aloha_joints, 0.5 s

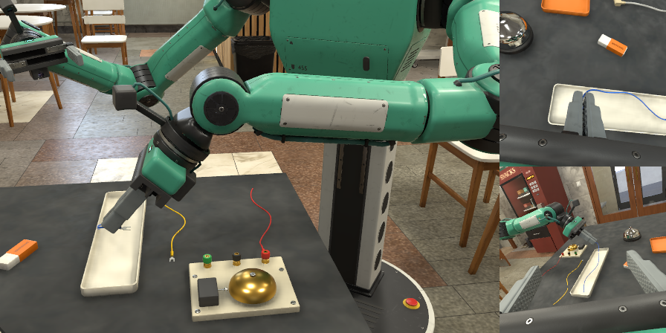R joints 13 47 12 99 121 -69 129, 581 -385 213, 46 89 -7, 88 -46 -13, 110. L joints 73 16 -74 73 -111 53 -1, 767 -53 83, 41 -52 -75, -81 -59 -3, 3. Torso joints 567. Camera 1165 377 396, -80 -46 -39, -50 87 1
[1.266, 0.284, -1.294, 1.272, -1.929, 0.926, -0.013, 0.02, 0.225, 0.820, 0.210, 1.734, 2.111, -1.212, 2.255, 1.00, 0.567]

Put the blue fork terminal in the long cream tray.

[1.208, 0.271, -1.311, 1.202, -1.970, 0.868, 0.016, 0.00, 0.225, 0.820, 0.211, 1.735, 2.112, -1.212, 2.255, 1.00, 0.567]
